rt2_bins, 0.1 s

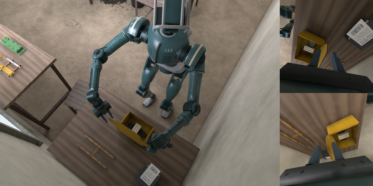R 622 -66 974, 13 51 -85, -97 25 0, 36. L 621 256 994, 5 -24 -97, 97 24 -1, 36. Base. Camera 830 361 2227, -34 -26 -90, -56 83 -2

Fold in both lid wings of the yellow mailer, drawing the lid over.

0 126 130 126 128 128 128 198 127 127 126 128 128 128 197 128 128 128
